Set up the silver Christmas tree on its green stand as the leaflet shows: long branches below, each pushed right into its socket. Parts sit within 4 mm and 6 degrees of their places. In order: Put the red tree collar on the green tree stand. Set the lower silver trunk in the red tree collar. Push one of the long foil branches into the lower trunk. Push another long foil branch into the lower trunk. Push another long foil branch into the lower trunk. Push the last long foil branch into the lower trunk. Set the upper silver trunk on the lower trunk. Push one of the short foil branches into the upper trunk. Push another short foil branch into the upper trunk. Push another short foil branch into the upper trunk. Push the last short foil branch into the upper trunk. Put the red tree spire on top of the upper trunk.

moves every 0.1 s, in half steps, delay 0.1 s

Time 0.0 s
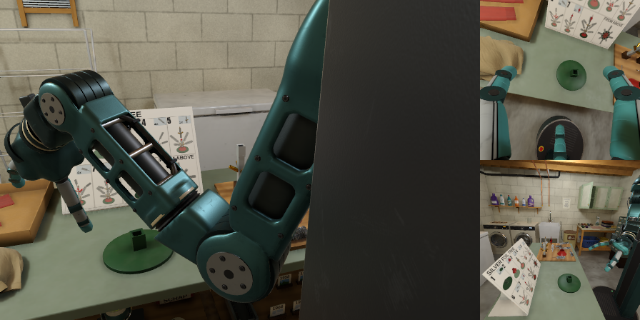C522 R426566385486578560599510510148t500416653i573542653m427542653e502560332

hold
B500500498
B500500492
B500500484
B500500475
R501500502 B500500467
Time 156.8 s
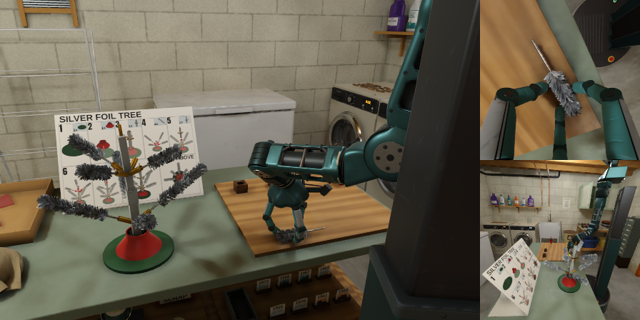C522 R533623439513599505435512425046t500469653i527516652m473516653e567549387

Rt500505500i501500500m505497500
Rt500500499
Rt500499500m505497500
Rm502499500
Rt500507498i492495497m507496496
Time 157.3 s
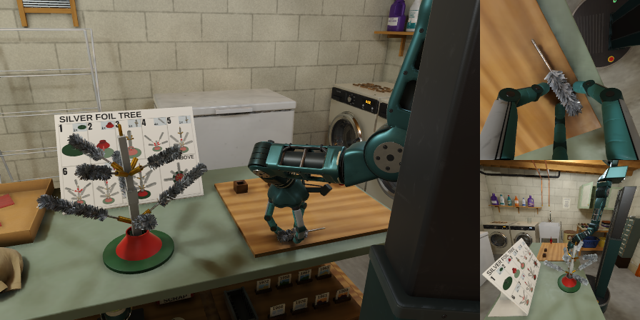C522 R533623439513599505435512425042t500471653i529517653m478513653e567549387

Rt500513496i485491495m514492493
Rt500516493i480488491m519489490
Rt500512495m517490492
Rm514492492
Rm513492493
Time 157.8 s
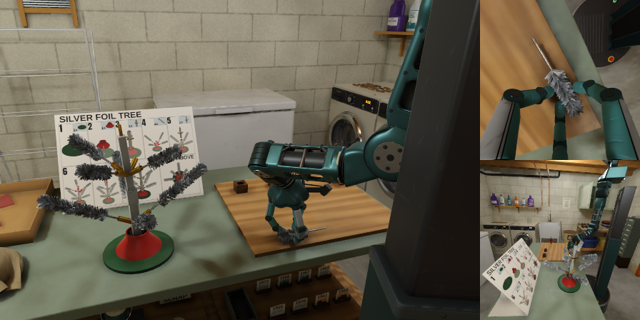C522 R533623439513599505435512425031t500481649i528516652m483510650e567549387

hold
hold
R500490500
R500478500
R500470500
R500466500m513493493
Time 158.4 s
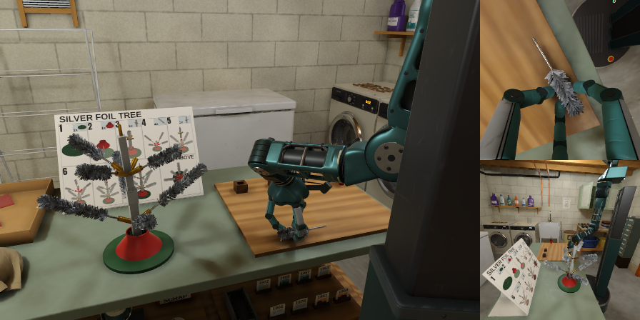C522 R533621439513599505435512425031t500481649i529516652m484509650e567549387

R500466500m513493493
R500470500m513493493
R500482500m513493493
Rm513493493
Ri479488491m513494493
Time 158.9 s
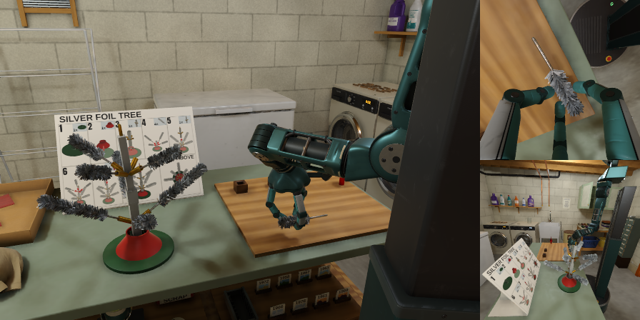C522 R533613439513599505435512425031t500481649i529516652m484509650e568549386

Rm513494493
R498498501501500502500m513494493
R489488505504506507500m513494493
R475476513508512516500m513494493
R455458522513524529500m513494493
R437444531515534539500m513494494
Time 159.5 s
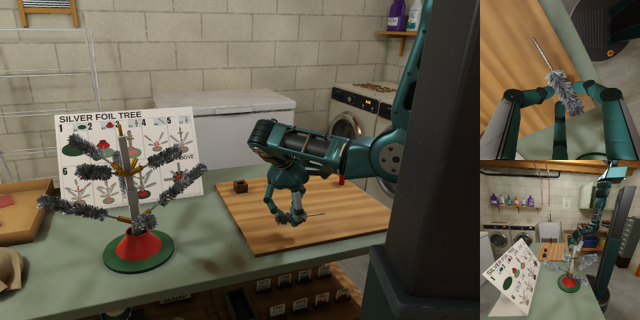C522 R531611440508599507431510428031t500481649i529516652m484509650e568549386

R426434539515540548500m513494494
R420430542514542554500m513494494
R420430545513544552500m513494493
R420434547512544550500m513495493
R417436548513544547500m513495493
